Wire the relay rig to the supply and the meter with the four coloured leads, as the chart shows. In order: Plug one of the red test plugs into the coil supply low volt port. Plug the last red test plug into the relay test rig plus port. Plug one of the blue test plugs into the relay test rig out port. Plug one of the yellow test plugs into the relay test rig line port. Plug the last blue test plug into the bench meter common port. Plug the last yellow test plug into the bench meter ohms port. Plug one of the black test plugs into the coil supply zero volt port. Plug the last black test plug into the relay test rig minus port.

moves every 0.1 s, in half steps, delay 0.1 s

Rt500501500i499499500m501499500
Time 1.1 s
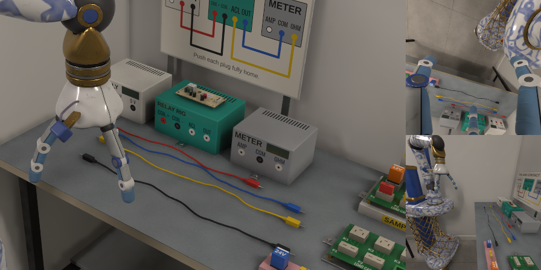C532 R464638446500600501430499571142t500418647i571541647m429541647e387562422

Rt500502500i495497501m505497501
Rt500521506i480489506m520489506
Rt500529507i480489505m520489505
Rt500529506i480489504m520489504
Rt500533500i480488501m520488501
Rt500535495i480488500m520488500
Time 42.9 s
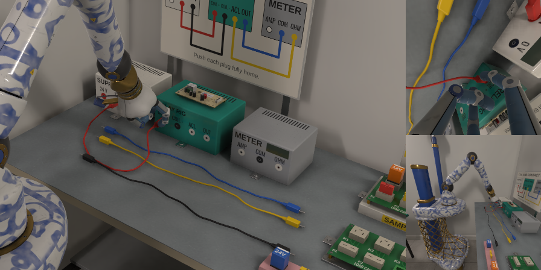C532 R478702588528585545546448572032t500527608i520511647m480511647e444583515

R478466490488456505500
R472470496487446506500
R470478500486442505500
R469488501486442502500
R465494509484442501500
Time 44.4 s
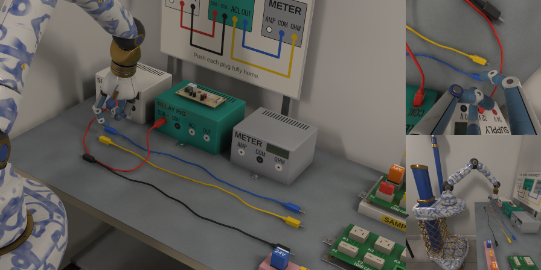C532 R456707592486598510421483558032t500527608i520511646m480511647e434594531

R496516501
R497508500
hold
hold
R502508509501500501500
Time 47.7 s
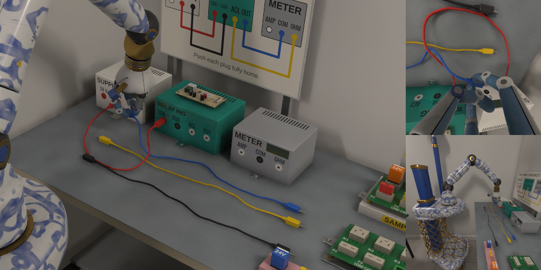C532 R470696584490597522461476589018t500527605i511501642m488501643e436584521

R570500446507566502500
R571500445507568499500
R571502447506566497500
R571508453507566499500
R570518461509564498500
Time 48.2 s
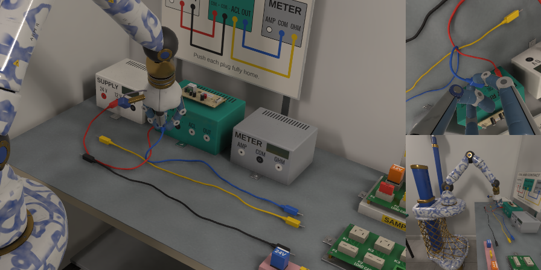C532 R491696570507595530521469593018t500527605i511501642m488501643e439581516

R562532479504552496500
R551540497503538497500
R532538512501520499500e512534532
R518528514
R505514509500500497500
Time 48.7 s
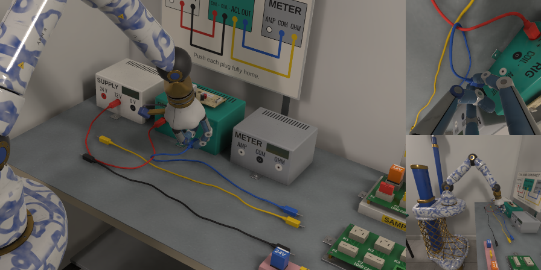C532 R504705568518594528552466578018t500527605i511501642m488501643e443589522

hold
R500500500
hold
hold
hold
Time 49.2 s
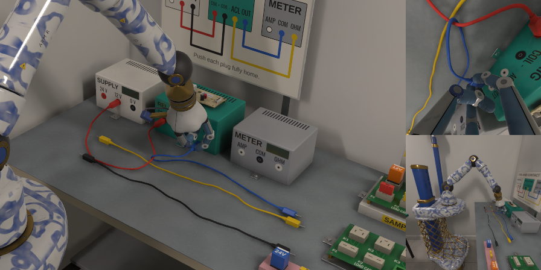C532 R505706568520594529552465578018t500527605i511501642m488501643e444589522

R505498509501500501500
R512498516500500503500
R513500515
R508500512
R508498512
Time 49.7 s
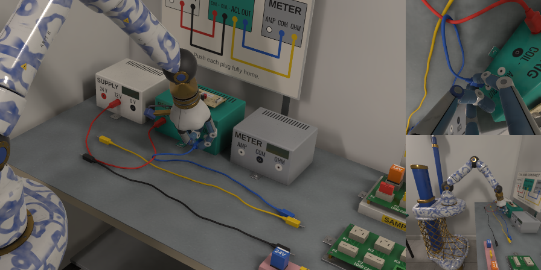C532 R507706571518594529552466578018t500527605i511501642m488501643e444591524

R509498513
R510500515
R510500515
R509500510
hold
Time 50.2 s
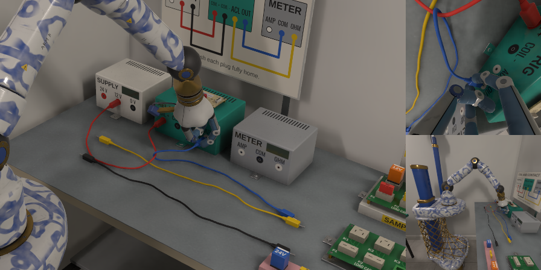C532 R509706574518594528552466579018t500527605i511499641m488498642e444593526

R501498499
R499500496
hold
hold
hold
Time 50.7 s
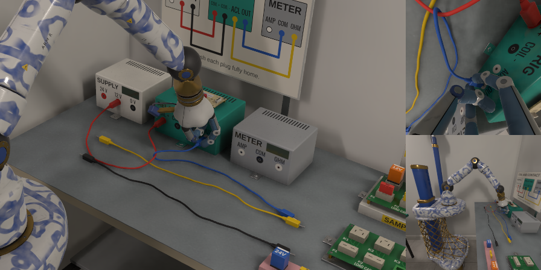C532 R509706574518594529552466578018t500527605i511500642m488499642e445593525

Ri508505499m492505499
Rt500500501
Rt500500502i508505499m492504499
Rt500500502i510507501m491506500
Rt500500502i503505504m498505503
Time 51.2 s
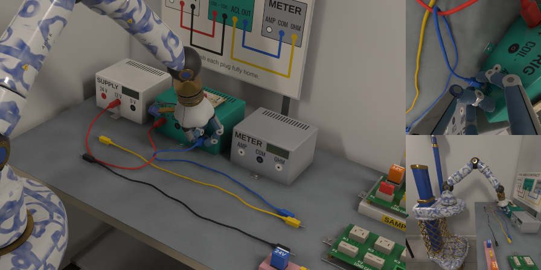C532 R509706574518594529552466578030t500527607i520506640m479504641e445593525

Ri497502504m504504504
Rt500500498i493500502m507501502
Ri496500503m504501503
Ri498501502
Rm500501502
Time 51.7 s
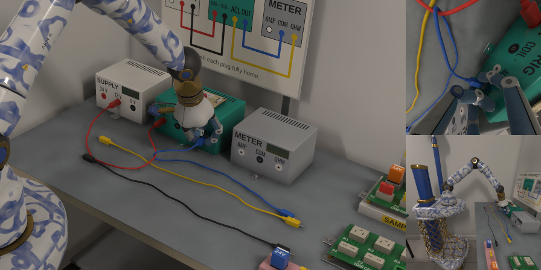C532 R509706574518594529552466578028t500527605i517509646m483509646e445593525

hold
Rt500500501
hold
Rt500500502e509494492
Re521490481
Re524490476
R497500494506502497500e528484465
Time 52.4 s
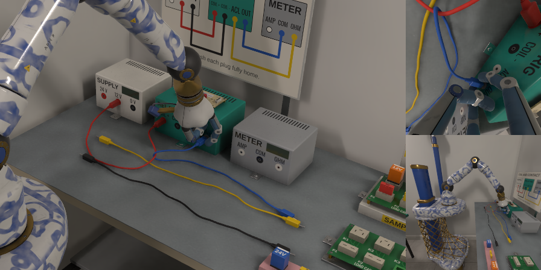C532 R509706573519594529552466578028t500527607i517509646m483509646e448591522

R488502484516502491500e540470440
R482504476522504486500
R482504473522504486500
R488500481516502488500
R496496493510500494500
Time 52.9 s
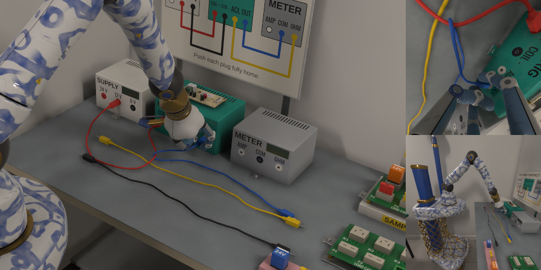C532 R506707568530586542550448570028t500527608i517509646m483509646e463586502

R496498501
hold
hold
Ri488493497m512494497
hold
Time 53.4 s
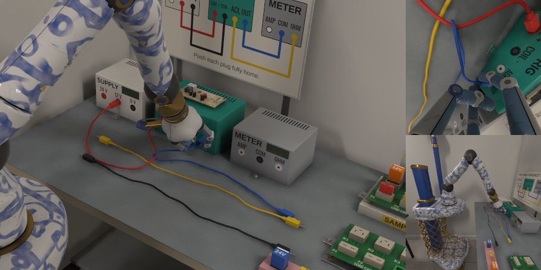C532 R505706568530585544549447569024t500527607i514508646m485508646e465586500

Ri488493496m512493496
Ri488494495m511494495
Ri486493493m514493493
Ri487495493
Rt500500498i488496494m513496494
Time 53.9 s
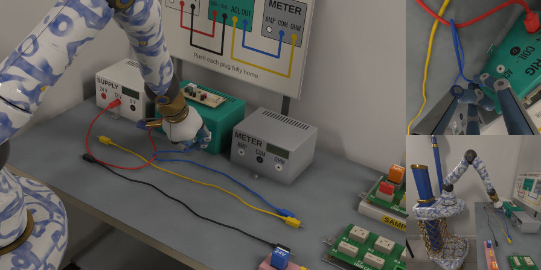C532 R505706569530585544549447569014t500527608i508502645m491502645e465586500

hold
hold
R503500503i487497493
R506500510
R510498515
R514498519
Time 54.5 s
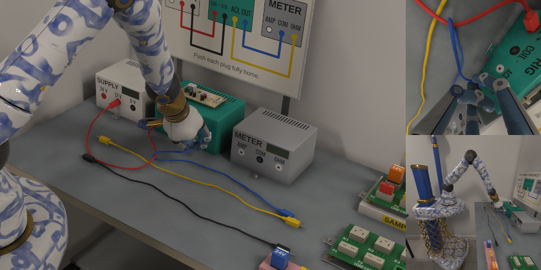C532 R506706570530585544549447569013t500527606i508499645m492499645e464587501

R517496522
R518496527t500500502i487505496m512505496
R521494530i488508497m512509498
R521494530t500500499i487508497m512509498
R522496528
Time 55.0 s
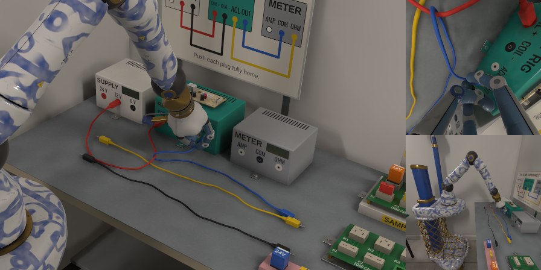C532 R509705573529585543549448569020t500527607i508489641m492489641e461588507

R517498525
R516498524
hold
hold
hold
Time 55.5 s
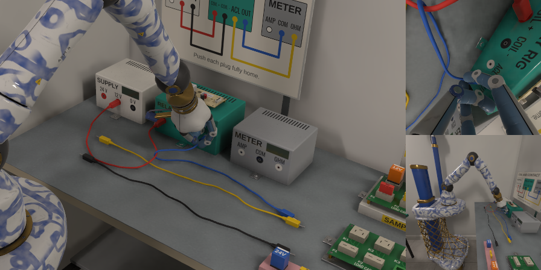C532 R510705575529586543550448570026t500527605i508484638m491484639e460588509

R509502513
R505502506
R499504499
R493504493
R492504488
R491504487
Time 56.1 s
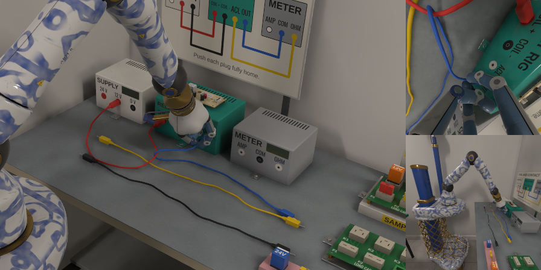C532 R508705573530585543549447569016t500527605i507494642m491493643e462587504

R489502488i487503495m512503496
R491502490i487498493m513499494
Rt500500501i487495492m514496492
R496500496
Rt500500502
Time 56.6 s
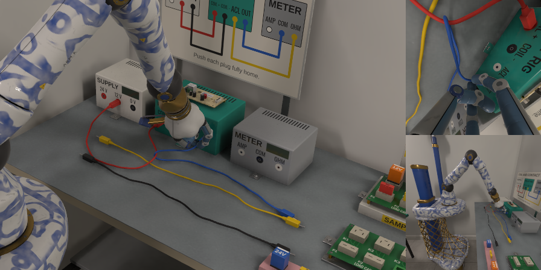C532 R507706571530585544549447569013t500527606i507501645m491501646e464586501

hold
Ri505503500m497502499
Rt500500499i508505500m492505500
Rt500500498i508505500m492504500
Ri508506500m492505499
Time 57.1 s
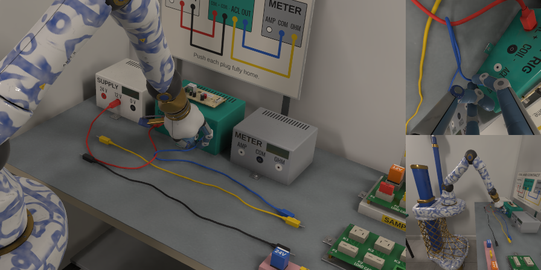C532 R506706570530585544549447569018t500527607i511503644m488503645e464586501

Ri509507502m492507501
Ri506506502m495506501
Rt500500501m498504502
Ri501502501
Rt500500502
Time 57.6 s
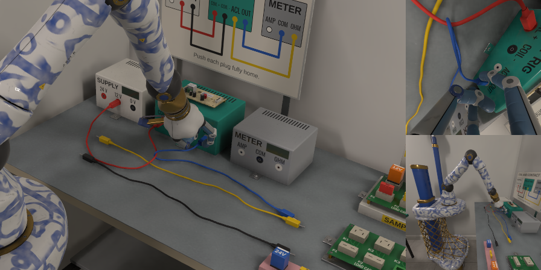C532 R506705570530585544549447569033t500527607i520511646m480511647e464586501

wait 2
R496486496
R489472491500498500500
R471462488496486501500
R455458492493470504500
R443466500490456506500
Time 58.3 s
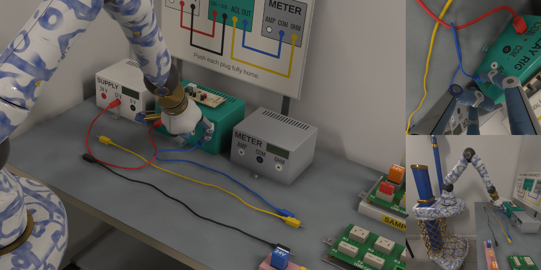C532 R502699568526586544544448574033t500527608i520511646m480511647e457580499

R437480508487446506500
R435490515486442505500
R435496520486440502500e480500520
R435498520484440501500
R435498523484442501500
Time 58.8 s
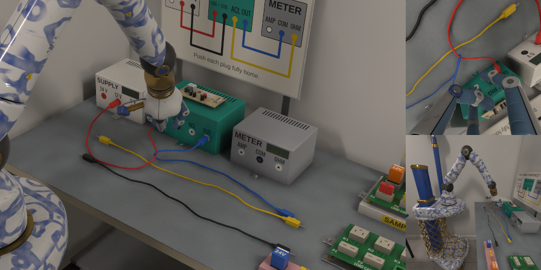C532 R484695571501591541502459591033t500527607i520511646m480511647e451578502

R435498523486442499500
R435500523486442496500
R433504525485442495500
R433510525486442494500
R439524525488442492500
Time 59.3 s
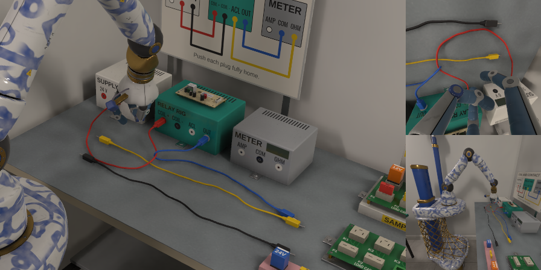C532 R465696577486596524451473583033t500527607i520511646m480511647e446580510

R445536522489444491500
R459546518493454493500
R472548511495466494500
R484540506497482497500
R491528502
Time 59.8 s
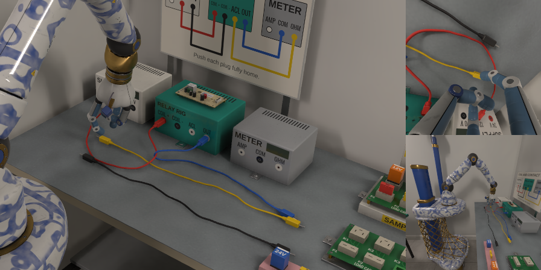C532 R454707581486599510419483557033t500527608i520511646m480511647e446588520

R497514500
hold
hold
hold
R504508507500498500500
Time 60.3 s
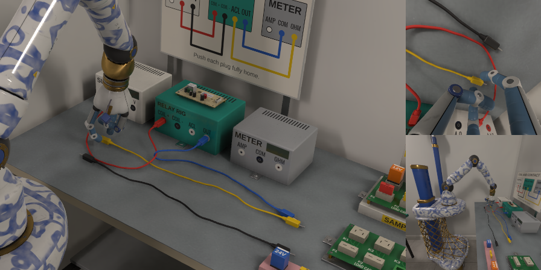C532 R453709582486598510419483556033t500527608i520511646m480511647e446589521

R505516514
R505520514500498500500
R503520506
hold
R500504500
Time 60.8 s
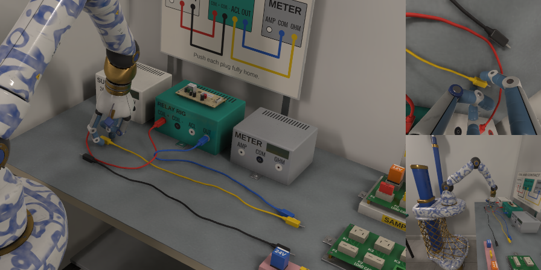C532 R454714584486598510418483555033t500527607i520511646m480511647e447593524

R500500500
hold
Ri492496500m509495500
Ri484491493m517491491
Ri483491491m517491491
Ri484491490m516491490
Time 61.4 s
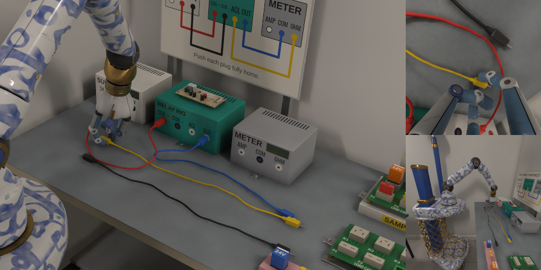C532 R454714584486598510418483555020t500527607i513506645m488505644e447593524

Ri482494489m517494489
Ri481497489m518497489
hold
Rt500500499i481499490
Rt500500498
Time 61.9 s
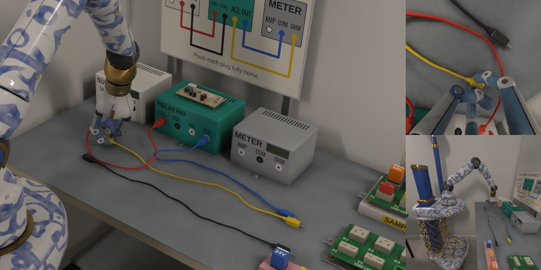C532 R454714584486598510418483555018t500527608i512502643m489501642e447593524

hold
hold
hold
hold
R500480500
R496458501500502500500
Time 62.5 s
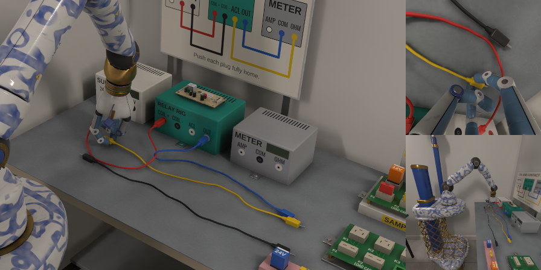C532 R454714584486598510418483555018t500527606i512503643m489501642e447592523

R481432503501512501500
R461420508503522503500
R433436512503532503500
R411460518503540503500
R401482521504542504500
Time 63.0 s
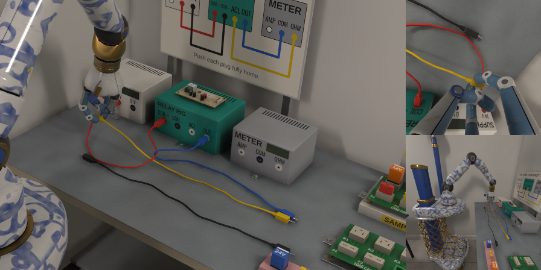C532 R443697586486598514431480569018t500527606i512503643m489501642e435581517

R411494518504542504500
R475498499504542504500
R545500478505542503500e498486483
R587500468505542503500
R594500467505542503500
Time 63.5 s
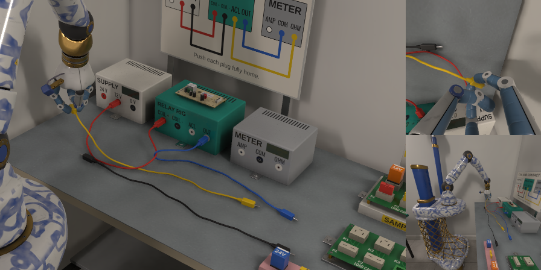C532 R437696586491597523464475590018t500527606i512503643m489501642e430578515

R595500469506542500500
R597500467506544500500
R595500469506544500500
R595500469504542499500
R595502469504542499500
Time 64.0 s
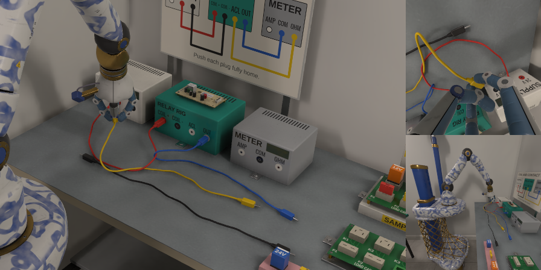C532 R463696578500595530503470595018t500527606i512503643m489501642e437576510

R594502470504542499500
R595508474504542499500
R592516483506542497500
R579530499504534496500
R562540509503524497500
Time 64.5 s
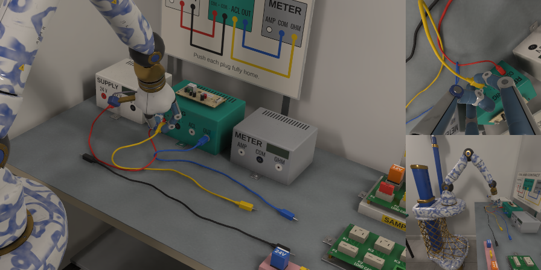C532 R489699572513594531539466586018t500527606i512503643m489501642e445581512

R537540515501512499500
R519532515
R508516509
hold
hold
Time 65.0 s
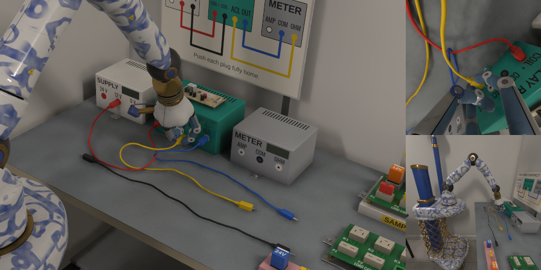C532 R497706575516594531545465582018t500527606i512503643m489501642e449587516

hold
R502500509499498499500
R508500515499496499500
R508500515
R508500512
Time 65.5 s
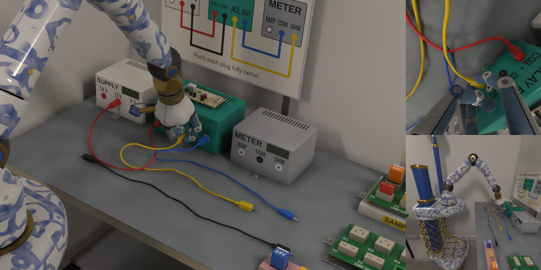C532 R498707577516594531543465583018t500527606i512503643m489501642e449588518

R508498512
R509498513
R509500513
R510500515
hold
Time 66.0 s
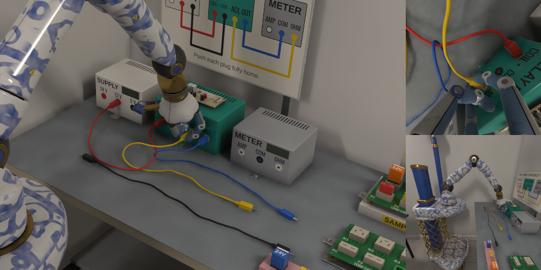C532 R500707580516594530543466583018t500527606i512502642m489499641e450590520

hold
R503498500
R500500497
R497500497
R499500499
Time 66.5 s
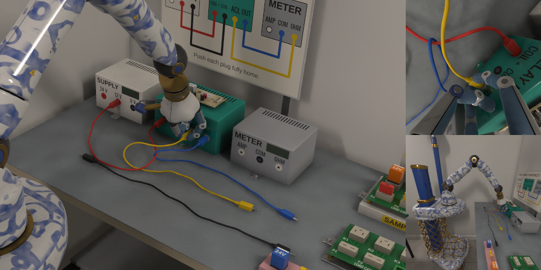C532 R500707580516594531543465583018t500527606i512501642m489499641e450590519

hold
hold
Ri500503498m498503499
Rt500500499i508505499m492505499
hold
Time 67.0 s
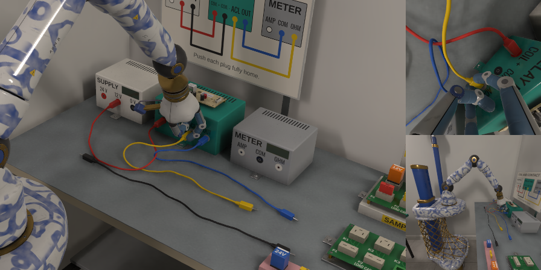C532 R500707580516594531543465583019t500527606i513503641m487500641e450590519

Ri508504498m492505498
Rt500500501i505504502m495506503
Ri499502504m501504504
Rt500500502i494500503m506502503
Rt500500502i495500503m505501503
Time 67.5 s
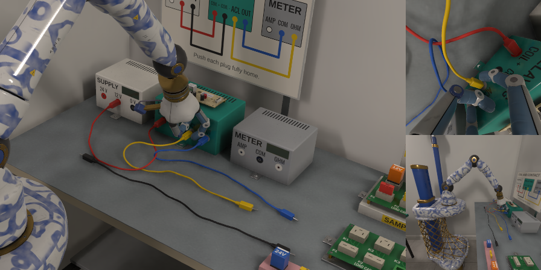C532 R500707580516594531543465583031t500527606i520509643m480508643e450590519

Ri498501503m502501503
hold
hold
Rm500501501
R499500499
R491500490512508495500
